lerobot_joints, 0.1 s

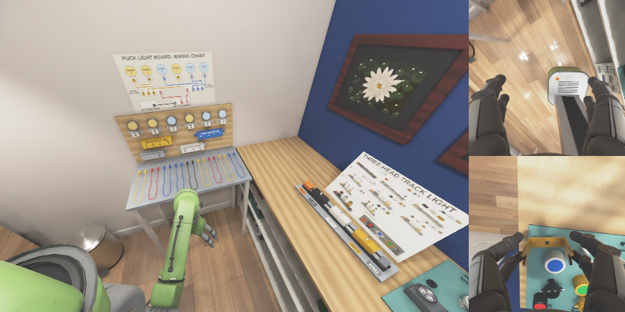R joints 100 16 47 45 129 137 -10, -5 -708 101, 0 -1 -100, 78 63 0, 73, tips 18 -45 147, 18 44 146, -18 47 146, -18 -47 147. L joints 8 -34 63 86 65 -154 146, 390 242 79, 0 0 -100, 0 -100 0, 126, tips 18 74 147, 18 -74 147, -18 -74 147, -18 74 147. Torso joints 755. Base. Camera 115 16 774, 77 17 -62, 22 -98 0
{"right_j1.pos": 99.7, "right_j2.pos": 16.0, "right_j3.pos": 47.1, "right_j4.pos": 44.8, "right_j5.pos": 128.8, "right_j6.pos": 136.7, "right_j7.pos": -10.1, "right_grip.pos": 58, "right_thumb_x.pos": 18.5, "right_thumb_y.pos": -45.0, "right_thumb_z.pos": 146.6, "right_index_x.pos": 18.4, "right_index_y.pos": 44.4, "right_index_z.pos": 146.3, "right_middle_x.pos": -18.4, "right_middle_y.pos": 47.2, "right_middle_z.pos": 146.5, "right_ring_x.pos": -18.4, "right_ring_y.pos": -46.9, "right_ring_z.pos": 146.7, "left_j1.pos": 8.5, "left_j2.pos": -33.8, "left_j3.pos": 63.4, "left_j4.pos": 85.6, "left_j5.pos": 65.0, "left_j6.pos": -153.9, "left_j7.pos": 146.4, "left_grip.pos": 100, "left_thumb_x.pos": 18.4, "left_thumb_y.pos": 74.0, "left_thumb_z.pos": 146.6, "left_index_x.pos": 18.4, "left_index_y.pos": -74.1, "left_index_z.pos": 146.5, "left_middle_x.pos": -18.4, "left_middle_y.pos": -74.1, "left_middle_z.pos": 146.5, "left_ring_x.pos": -18.4, "left_ring_y.pos": 74.1, "left_ring_z.pos": 146.5, "t1.pos": 754.5, "forward.pos": 0.0, "left.pos": 0.0, "turn_left.pos": 0.0}

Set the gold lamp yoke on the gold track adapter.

{"right_j1.pos": 97.4, "right_j2.pos": 12.3, "right_j3.pos": 55.7, "right_j4.pos": 43.8, "right_j5.pos": 122.4, "right_j6.pos": 145.2, "right_j7.pos": -14.1, "right_grip.pos": 58, "right_thumb_x.pos": 18.5, "right_thumb_y.pos": -45.1, "right_thumb_z.pos": 146.6, "right_index_x.pos": 18.4, "right_index_y.pos": 44.7, "right_index_z.pos": 146.3, "right_middle_x.pos": -18.4, "right_middle_y.pos": 38.2, "right_middle_z.pos": 146.5, "right_ring_x.pos": -18.4, "right_ring_y.pos": -38.4, "right_ring_z.pos": 145.7, "left_j1.pos": 8.5, "left_j2.pos": -33.7, "left_j3.pos": 63.4, "left_j4.pos": 85.5, "left_j5.pos": 65.0, "left_j6.pos": -153.9, "left_j7.pos": 146.4, "left_grip.pos": 100, "left_thumb_x.pos": 18.4, "left_thumb_y.pos": 74.0, "left_thumb_z.pos": 146.6, "left_index_x.pos": 18.4, "left_index_y.pos": -74.1, "left_index_z.pos": 146.5, "left_middle_x.pos": -18.4, "left_middle_y.pos": -74.1, "left_middle_z.pos": 146.5, "left_ring_x.pos": -18.4, "left_ring_y.pos": 74.1, "left_ring_z.pos": 146.5, "t1.pos": 754.5, "forward.pos": 0.0, "left.pos": 0.0, "turn_left.pos": 0.0}
